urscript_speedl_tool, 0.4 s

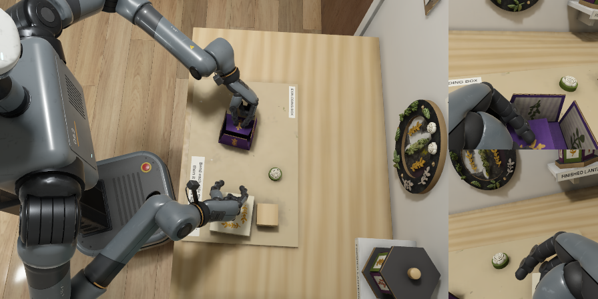R 32 1083 221, 17 70 70, 93 13 -35, 26, tips 17 17 123, 26 75 125, 6 44 75, -13 40 67. L 62 1136 440, -19 75 -64, -98 -17 9, 0, tips 16 -36 124, 24 -57 125, 6 -44 75, -13 -40 66. Base. Camera 1181, 1 96 29, 100 -1 0

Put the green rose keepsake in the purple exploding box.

speedl(in_tool([-0.079, 0.056, -0.099, -0.01, 0.03, 0.00]), a=5) # right
rq_move(187) # right
set_thumb([0.000, 0.000, 0.000]) # right
set_index([0.000, 0.000, 0.000]) # right
set_middle([0.000, 0.000, 0.000]) # right
set_ring([0.000, 0.000, 0.000]) # right
speedl(in_tool([-0.035, -0.002, -0.106, 0.01, -0.03, 0.02]), a=5) # left
rq_move(248) # left
set_thumb([0.000, 0.014, 0.001]) # left
set_index([0.000, -0.012, 0.000]) # left
set_middle([0.000, 0.000, 0.000]) # left
set_ring([0.000, 0.000, 0.000]) # left
set_base([0.000, 0.000, 0.000])
